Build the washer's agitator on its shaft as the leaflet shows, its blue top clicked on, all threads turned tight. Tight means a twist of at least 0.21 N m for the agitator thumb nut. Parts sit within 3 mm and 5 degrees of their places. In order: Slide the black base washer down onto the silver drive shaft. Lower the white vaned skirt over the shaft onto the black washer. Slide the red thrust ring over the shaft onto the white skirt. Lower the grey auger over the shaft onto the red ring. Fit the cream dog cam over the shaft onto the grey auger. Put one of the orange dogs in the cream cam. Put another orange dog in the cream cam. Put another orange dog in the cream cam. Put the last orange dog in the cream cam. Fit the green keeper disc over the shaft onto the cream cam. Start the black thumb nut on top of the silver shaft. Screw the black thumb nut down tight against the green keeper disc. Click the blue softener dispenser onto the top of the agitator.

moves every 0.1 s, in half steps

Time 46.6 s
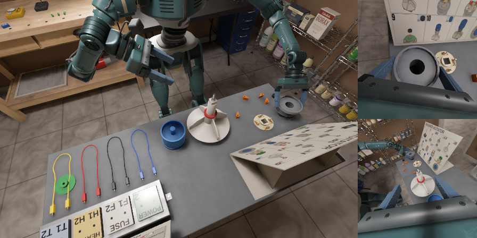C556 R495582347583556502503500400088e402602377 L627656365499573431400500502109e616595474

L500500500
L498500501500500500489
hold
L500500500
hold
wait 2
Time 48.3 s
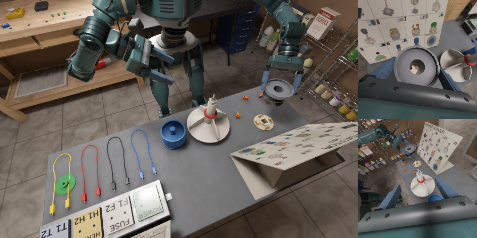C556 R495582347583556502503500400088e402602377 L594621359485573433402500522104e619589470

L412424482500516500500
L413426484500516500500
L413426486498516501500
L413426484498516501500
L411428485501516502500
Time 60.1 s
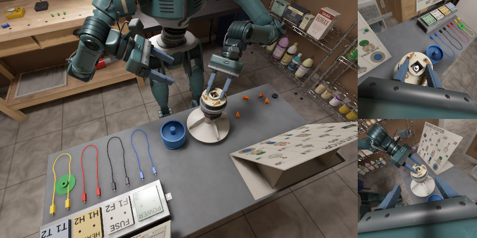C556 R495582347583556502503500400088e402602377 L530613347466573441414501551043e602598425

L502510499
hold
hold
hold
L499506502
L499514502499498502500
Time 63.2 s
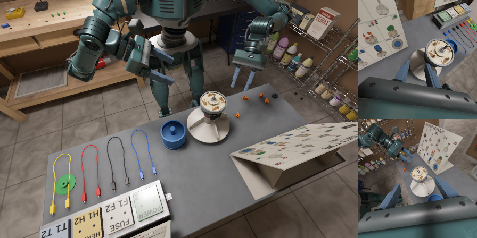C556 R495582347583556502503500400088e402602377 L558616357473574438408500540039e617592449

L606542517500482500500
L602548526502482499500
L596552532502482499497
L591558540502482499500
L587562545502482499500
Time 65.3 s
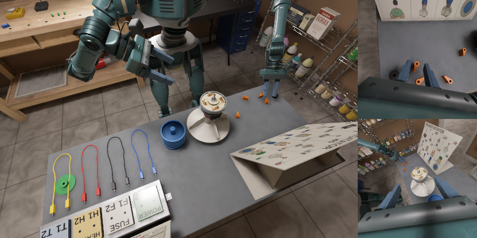C556 R495582347583556502503500400088e402602377 L612660385497576435400500505033e622576484

L495534481499506498500
L498528484
L498524486
L500514492
hold
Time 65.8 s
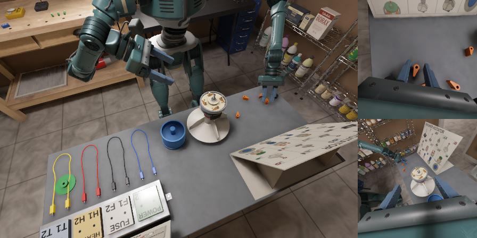C556 R495582347583556502503500400088e402602377 L611666382496576435400501507033e621583480

hold
L500500500500500500477
hold
hold
hold
hold
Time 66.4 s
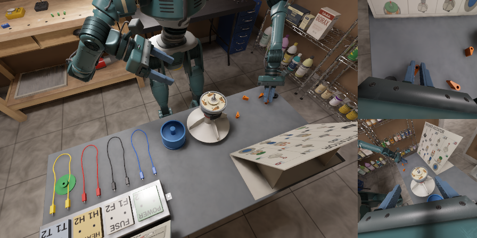C556 R495582347583556502503500400088e402602377 L611666382496576435400501507014e621583480

hold
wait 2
L493474498500502500500
L482448494500506500500
L459432486500512500500
L434432478501520502500
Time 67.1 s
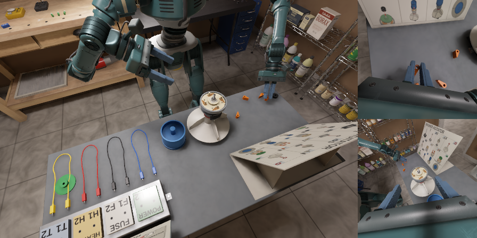C556 R495582347583556502503500400088e402602377 L607657381493576435401501511014e622579481

L422432473500524500500
L416432473500526500500
L414434473500526500500
L414434473500526500500e504508468
L414434473500526500500
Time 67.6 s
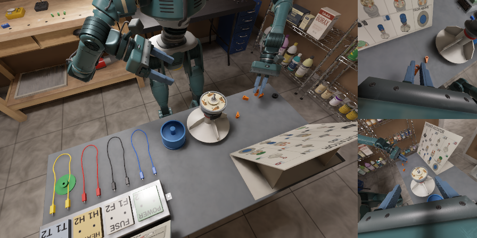C556 R495582347583556502503500400088e402602377 L584638373478576439406501535014e623579475

L414434473501528502500
L414434473500528500500
L416434473500526500500
L414436473500526500500
L414438473500526500500
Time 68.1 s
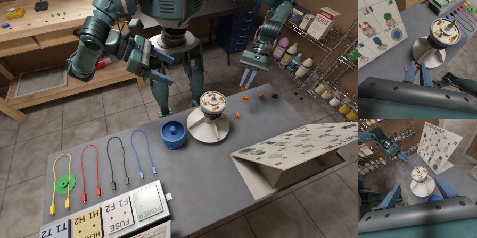C556 R495582347583556502503500400088e402602377 L562621366464576446417501556014e622585461

L410442474500528500500
L408446473501528502500
L405458472500526500500
L403468470500526500500
L412482472500524500500
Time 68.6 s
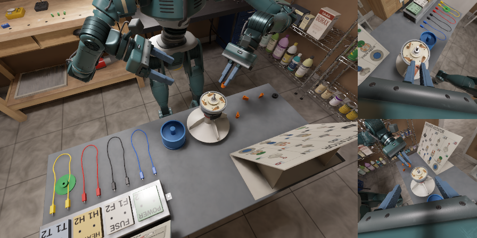C556 R495582347583556502503500400088e402602377 L537609358452576456433501574014e614590436

L423496475500520500500
L443510482500514500500
L466518488500508500500
L486514495
hold
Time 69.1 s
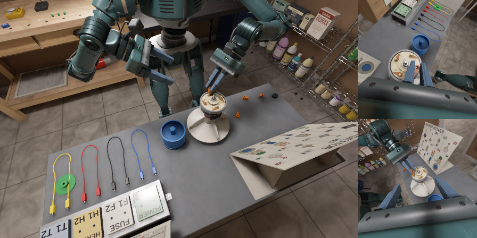C556 R495582347583556502503500400088e402602377 L527612355449576461440501580014e606592426

hold
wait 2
L501504502498496501500
L501510504498494501500
L501518502
L500520500
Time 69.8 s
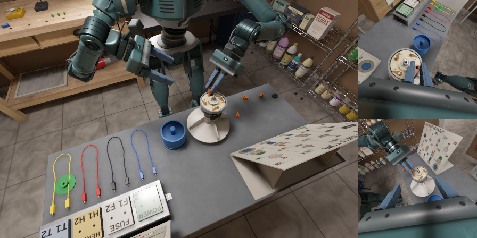C556 R495582347583556502503500400088e402602377 L527613355449576459438502579014e607594427

L500522500
L500520500
L500512500
hold
L500502500
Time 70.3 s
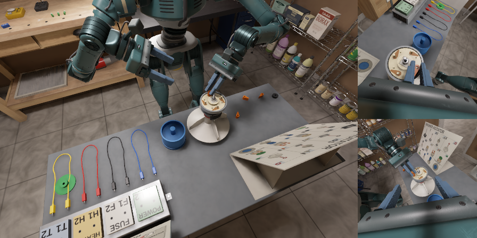C556 R495582347583556502503500400088e402602377 L527617355449576459438501579014e606595428

hold
hold
hold
L500498500500500500510
L500498500500500500508
hold
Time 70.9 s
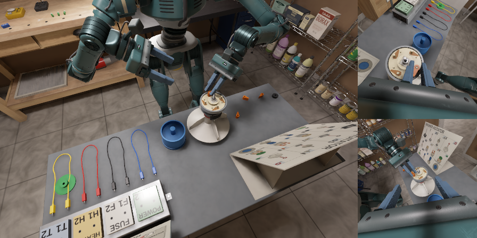C556 R495582347583556502503500400088e402602377 L527617355449576459438501579022e606595428

hold
hold
hold
L514478513
L532460527500500500503
L554462537500496500500e543466544
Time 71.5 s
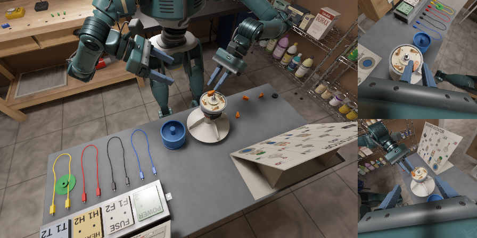C556 R495582347583556502503500400088e402602377 L530613358449576459438501579023e609593430

L566482544500494500507
L579510549500492500500
L587536553501490502507
L591550552502488501500
L591556552502488499503
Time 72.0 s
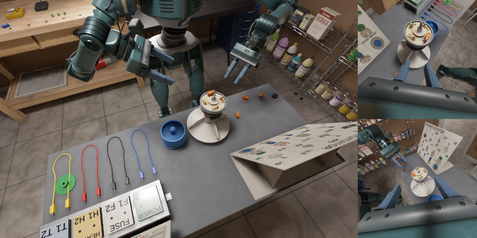C556 R495582347583556502503500400088e402602377 L553618372453576455431500573040e621586455

L586562549500488500500
L583570548500488500500
L580574545500488500500
L578578543502488499504
L574580542502488499500
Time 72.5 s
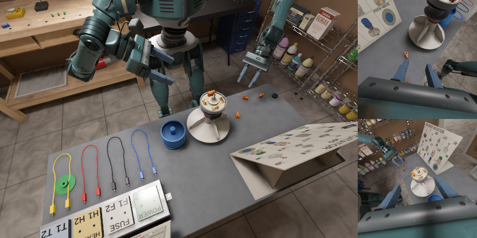C556 R495582347583556502503500400088e402602377 L573637384458576451424500565044e624575477

L571582541500488500500
L566578538500488500500
L559570534502490499503
L546552525501492498500
L534538518499494498500
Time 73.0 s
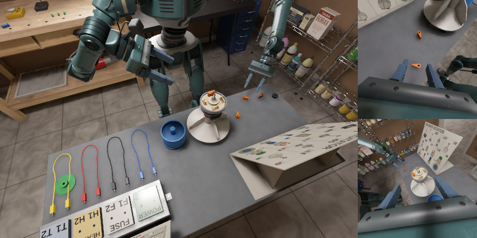C556 R495582347583556502503500400088e402602377 L588654393463576448419500558047e623571483

L517520510
hold
hold
hold
hold
L488514495
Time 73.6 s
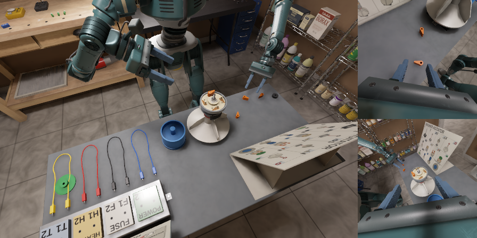C556 R495582347583556502503500400088e402602377 L590656394463576447418500558047e623571483

L478530489502502501500
L477536485
L484532486
L488530487
L491524490
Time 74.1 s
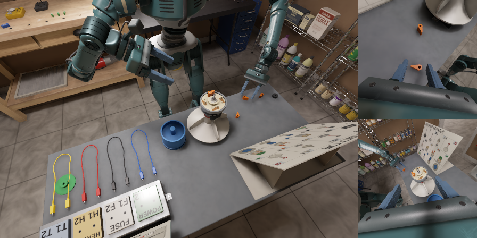C556 R495582347583556502503500400088e402602377 L585664391462577448419499558047e622580480

L494514493
L498506499
hold
L500500500500500500478
hold
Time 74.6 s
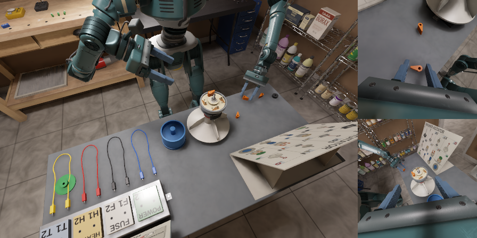C556 R495582347583556502503500400088e402602377 L584666390462577448419499558038e621582479

hold
hold
hold
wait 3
L497474497500502500500
L489448490
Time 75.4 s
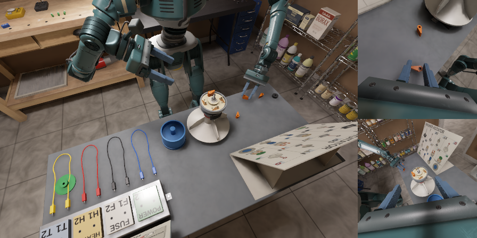C556 R495582347583556502503500400088e402602377 L584662389462577448419499559030e621581479

L473430476500508500500
L455428462500512500500
L446426452500514500500e503508466
L443426449498516501500e503512456
L443428449498516501500e499520451
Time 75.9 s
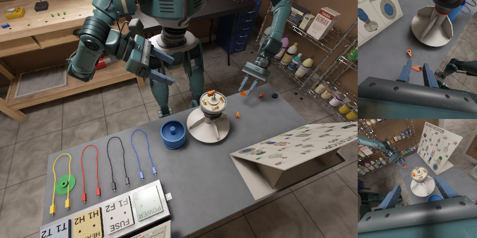C556 R495582347583556502503500400088e402602377 L572643379456576453426500568030e623581473

L441426450500516500500
L441426450500516500500
L441426450499516502500
L441428450499516502500
L441426450500516500500
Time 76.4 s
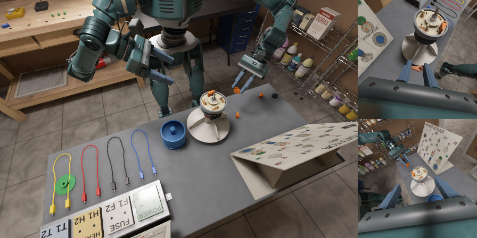C556 R495582347583556502503500400088e402602377 L557625365450576459437500577030e620587456

L440426448500516500500
L442428447498516501500
L441430450498516501500
L443436451498516501500
L449462458500516500500
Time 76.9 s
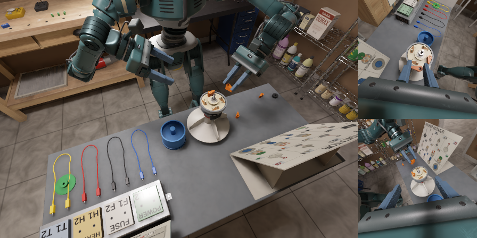C556 R495582347583556502503500400088e402602377 L542607352444576466448501586030e614586432

L462490467500516500500
L479518483
L494530493498504501500
L500524500
hold
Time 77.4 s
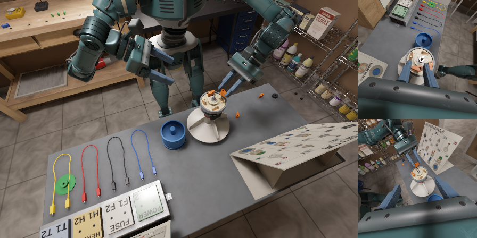C556 R495582347583556502503500400088e402602377 L538611349442576469454501589030e609588426

hold
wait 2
L502508499500502500500
L502516499502504499500
L500522500502504499500
L500522500
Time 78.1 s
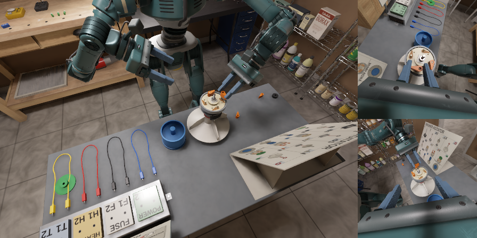C556 R495582347583556502503500400088e402602377 L538614349442576471456500590030e609589426

L500522500
L500522500
L500514500
hold
hold
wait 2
